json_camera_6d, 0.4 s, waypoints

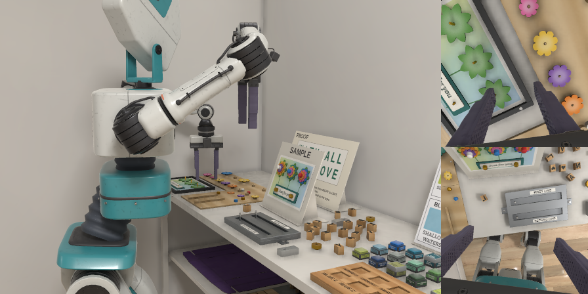R 80 -74 1439, 0 99 15, 16 15 -98, 128. L -56 118 1928, 0 99 14, 99 -2 12, 61. Base. Camera 448, 0 -99 -15
{"right": {"position": [0.080, -0.074, 1.439], "rotation": [0.987, -0.024, 0.160, 0.162, 0.151, -0.975], "gripper": 0.128}, "left": {"position": [-0.056, 0.118, 1.928], "rotation": [-0.122, -0.143, 0.982, 0.993, -0.022, 0.120], "gripper": 0.061}, "base": [0.000, 0.000, 0.000]}

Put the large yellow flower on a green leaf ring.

{"right": {"position": [0.080, -0.074, 1.439], "rotation": [0.987, -0.023, 0.160, 0.162, 0.151, -0.975], "gripper": 0.128}, "left": {"position": [0.091, 0.108, 1.990], "rotation": [-0.405, -0.139, 0.904, 0.914, -0.062, 0.400], "gripper": 0.061}, "base": [0.000, 0.000, 0.000]}
